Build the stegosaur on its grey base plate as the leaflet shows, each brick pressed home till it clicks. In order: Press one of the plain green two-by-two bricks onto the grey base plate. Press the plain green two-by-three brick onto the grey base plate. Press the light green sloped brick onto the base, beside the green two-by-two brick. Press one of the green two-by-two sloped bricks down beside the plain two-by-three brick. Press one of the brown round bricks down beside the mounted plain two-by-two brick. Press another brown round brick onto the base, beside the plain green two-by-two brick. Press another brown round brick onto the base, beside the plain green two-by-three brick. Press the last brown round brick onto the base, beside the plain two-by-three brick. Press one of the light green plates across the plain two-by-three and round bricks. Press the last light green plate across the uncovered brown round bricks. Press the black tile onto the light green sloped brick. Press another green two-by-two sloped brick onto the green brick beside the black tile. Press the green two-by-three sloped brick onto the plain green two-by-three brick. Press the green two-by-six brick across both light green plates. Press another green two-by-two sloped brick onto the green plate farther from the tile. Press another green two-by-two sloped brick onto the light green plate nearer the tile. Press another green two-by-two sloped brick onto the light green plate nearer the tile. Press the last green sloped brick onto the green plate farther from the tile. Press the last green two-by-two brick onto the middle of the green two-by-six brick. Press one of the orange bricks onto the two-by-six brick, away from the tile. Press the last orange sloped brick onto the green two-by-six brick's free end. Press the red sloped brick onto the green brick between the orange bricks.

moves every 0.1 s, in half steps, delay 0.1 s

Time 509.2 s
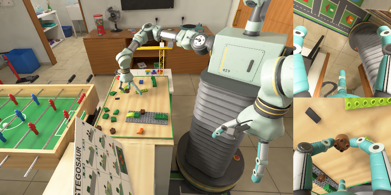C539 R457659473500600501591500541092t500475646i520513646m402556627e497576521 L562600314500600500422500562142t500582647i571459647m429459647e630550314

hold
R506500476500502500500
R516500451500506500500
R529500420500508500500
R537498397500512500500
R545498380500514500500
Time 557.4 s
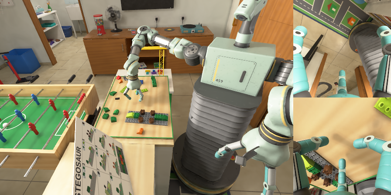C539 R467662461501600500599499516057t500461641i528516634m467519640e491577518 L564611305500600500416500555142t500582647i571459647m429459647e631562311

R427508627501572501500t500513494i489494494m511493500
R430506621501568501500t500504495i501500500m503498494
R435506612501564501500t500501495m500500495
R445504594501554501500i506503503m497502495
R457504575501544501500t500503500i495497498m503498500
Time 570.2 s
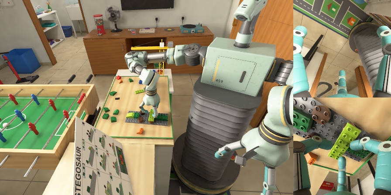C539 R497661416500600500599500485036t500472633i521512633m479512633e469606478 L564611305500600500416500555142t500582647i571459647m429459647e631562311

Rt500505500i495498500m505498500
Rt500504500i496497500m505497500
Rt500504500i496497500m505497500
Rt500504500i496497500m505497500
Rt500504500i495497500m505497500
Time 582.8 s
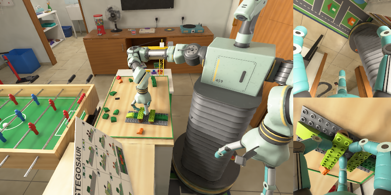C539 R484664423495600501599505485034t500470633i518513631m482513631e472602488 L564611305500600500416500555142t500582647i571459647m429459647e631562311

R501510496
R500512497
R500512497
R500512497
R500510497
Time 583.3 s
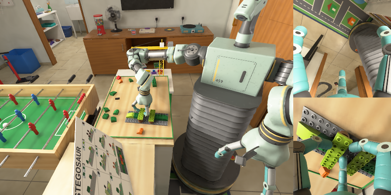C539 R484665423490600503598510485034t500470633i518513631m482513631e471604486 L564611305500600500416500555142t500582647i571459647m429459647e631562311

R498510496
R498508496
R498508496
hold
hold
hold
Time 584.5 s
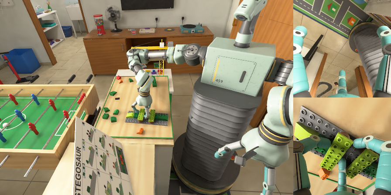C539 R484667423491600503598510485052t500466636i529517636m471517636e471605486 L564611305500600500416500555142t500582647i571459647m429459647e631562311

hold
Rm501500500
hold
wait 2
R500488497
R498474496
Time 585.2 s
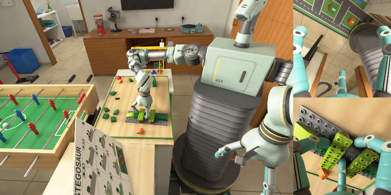C539 R484667423491600503598510485054t500465636i531517637m470517636e471605486 L564611305500600500416500555142t500582647i571459647m429459647e631562311

R493470487498500493500
R485476478497500486500
R481486474497500483500
R481492474497500486500
R488498481
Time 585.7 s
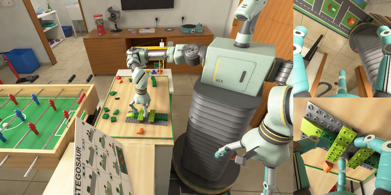C539 R482662419499600501599502485054t500465636i531517637m470517636e471603485 L564611305500600500416500555142t500582647i571459647m429459647e631562311

hold
hold
hold
Rt500503498i496498496m503498496
Rt500506497m504498496
Rt500505497i496498497m504498497
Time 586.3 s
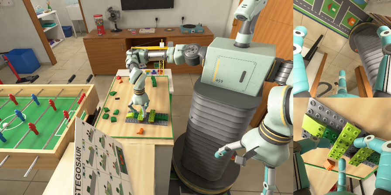C539 R481661418500600500599500485048t500468634i528516634m473516633e471604485 L564611305500600500416500555142t500582647i571459647m429459647e631562311

Ri496498499m503498499
Ri495497500m504497500
Rt500501500m504498500
Rt500502500i496497500m504498500
Rt500503500i495497500m504498500
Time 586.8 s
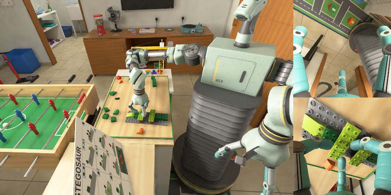C539 R481661418500600500599500485037t500471632i522512633m478513633e471604485 L564611305500600500416500555142t500582647i571459647m429459647e631562311

Rt500506500i495497500m504498500
Ri495498500m504498500
Rt500504500i495498500m504497500
Rt500504500i495497500m504497500
Rt500504500i495497500m504497500
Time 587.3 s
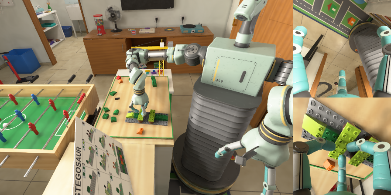C539 R481661418500600500599500485022t500478633i515509633m484509633e471604485 L564611305500600500416500555142t500582647i571459647m429459647e631562311

Rt500504500i495497500m504498500
Rt500504500i495497500m505498500
Rt500504500i495497500m505498500
Rt500505500i495497499m505497500
Rt500505500i495497499m504497500
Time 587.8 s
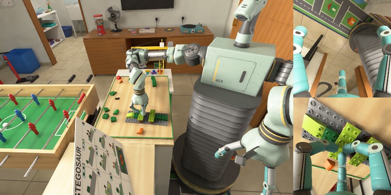C539 R481661418500600500599500485009t500484633i508505633m490506633e471604485 L564611305500600500416500555142t500582647i571459647m429459647e631562311

Rt500505500m504497500
Rt500505500m505497500
Rt500505500
Rt500505500
Rm503499498
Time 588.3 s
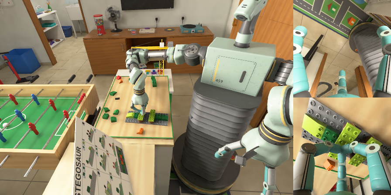C539 R481661418500600500599500485000t500492634i506503634m493504635e471604485 L564611305500600500416500555142t500582647i571459647m429459647e631562311

Rt500503498i495497497m506497496
Rt500503497
hold
Rm506497496
R499508499
R499516499
R499524499m505497496
R499528499
R500528497
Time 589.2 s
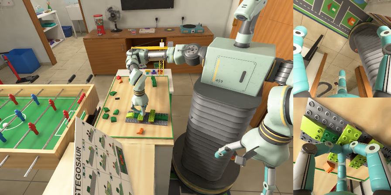C539 R481664419500600500599500485000t500492633i506503634m494503634e471604485 L564611305500600500416500555142t500582647i571459647m429459647e631562311

R500532500t500506496i492495494m508495494
R500534500t500512492i484491486m516491486
Rt500517487i478488478m523488478
Ri477488479m523488479
hold
R499524501
R499518501
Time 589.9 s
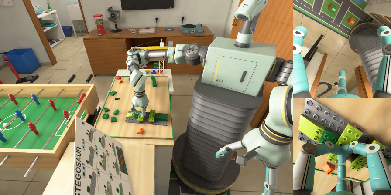C539 R481665418500600499599500485000t500493631i505502631m494502631e471605486 L565611305500600500416500555142t500582647i571459647m429459647e631562311

R500512500
R499506499t500514490i480489482m521489482
R499488499t500510493i484492487m516491487
R499462499t500506496i489495492m511494492
R500450497t500502498i495498496m505497496
R501462496t500500499i497499498m502498498
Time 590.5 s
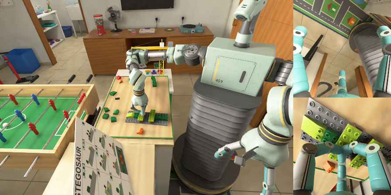C539 R481662419500600500599500485000t500493632i505502632m494503633e471604485 L564611305500600500416500555142t500582647i571459647m429459647e631562311

Rt500500499i497499498
Ri497499498
R500502497
hold
R497502500500502500500i498499498m503498497
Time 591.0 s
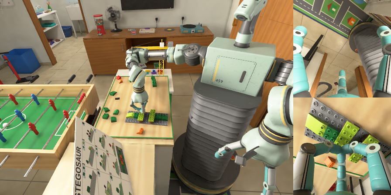C539 R481658419500600500599500485000t500491632i506503633m493502633e471603485 L564611305500600500416500555142t500582647i571459647m429459647e631562311

R488502510t500496500i504503499m497502499
R472504523500506500500t500485502i515509500m486508500
R455506542500508500500t500480500i521513500m479512500
R438510560500512500500t500483500
R426512573500514500500m490506500
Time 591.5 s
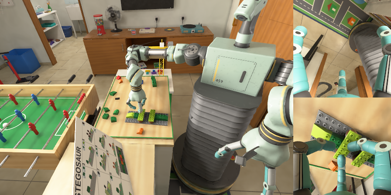C539 R474659425500600500598500480039t500472633i524514632m476513633e473598492 L564611305500600500416500555142t500582647i571459647m429459647e631562311

R419512580500514500500t500497500
R416510583500516500500i501500500m499501500
R415510585501516501500t500501500m501500500
R415510585501516501500i499500500m501500500e537452557
R413510583501516501500e535458550
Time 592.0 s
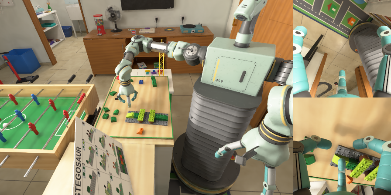C539 R457661444500600500595500469046t500469633i527516632m473515633e479588504 L564611305500600500416500555142t500582647i571459647m429459647e631562311

R415512582500516500500
R419512580500514500500t500501500i499499500m501500500
R430510569501512501500
R442506555500510503500
R456506541500508503500
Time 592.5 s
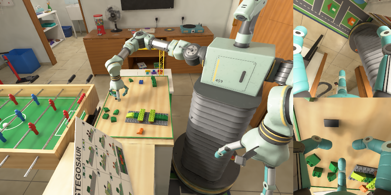C539 R441663460501600500591499460044t500470633i526515632m474515633e482584508 L564611305500600500416500555142t500582647i571459647m429459647e631562311

R468504531501506501500
R481504518
R490502507
R496502499500500500500
hold
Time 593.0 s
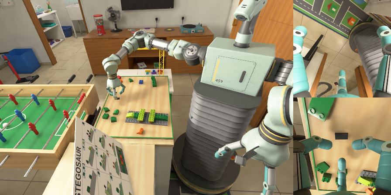C539 R437664465500600500590500457044t500470633i526515632m474515633e482584509 L564611305500600500416500555142t500582647i571459647m429459647e631562311

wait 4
R498500496
hold
hold
R498508496
R497518497
R497530497
R497536497
R500540497
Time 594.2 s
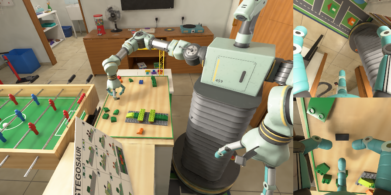C539 R436666464500600500590500457044t500470633i526515632m474515633e482585508 L564611305500600500416500555142t500582647i571459647m429459647e631562311

R500538497
R500530497
R500524497
hold
hold
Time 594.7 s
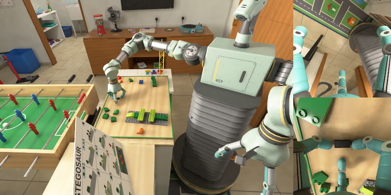C539 R436673464500600500590500457044t500470633i526515632m474515633e481587506 L564611305500600500416500555142t500582647i571459647m429459647e631562311

R500502497501498501500
hold
hold
R499502499500500500500
Rm500501500
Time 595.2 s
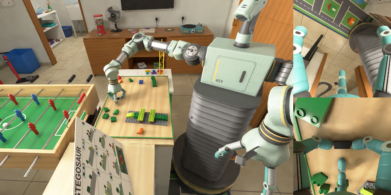C539 R436674464500600500591500458044t500470633i526515632m474514632e481587506 L564611305500600500416500554142t500582647i571459647m429459647e631562311

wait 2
Rm501501501
Rt500505500i497498500m504499500
Rt500506500i496498500m504498500
Rm504497500
Rt500503500i496498500m504497500
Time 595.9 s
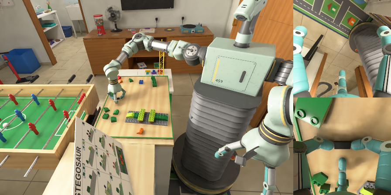C539 R436674464500600500591500458037t500475633i523514632m477514632e481587507 L564611305500600500416500555142t500582647i571459647m429459647e631562311

Rt500499500i499499500m500499500
Rt500501498i496497498m502499498
Rt500503497i494496496m504498497
Rt500504498i495496497
Rt500505498i495495497m504498498
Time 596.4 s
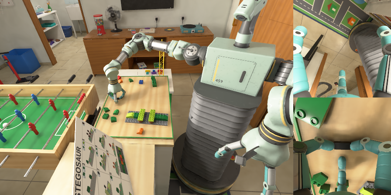C539 R436674465500600500591500458033t500474632i522514632m480511631e481587507 L564611305500600500416500555142t500582647i571459647m429459647e631562311

hold
Rt500505498i495494498m502499500
hold
hold
hold
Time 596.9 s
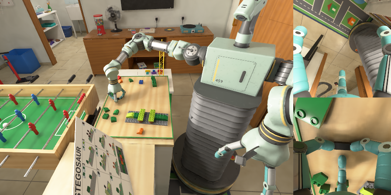C539 R436674464500600500591500458030t500475632i521514632m484509629e481587507 L564611305500600500416500555142t500582647i571459647m429459647e631562311

R498496496i496493497
R498490496
R498484496
R500480497
R500474497
R500470497
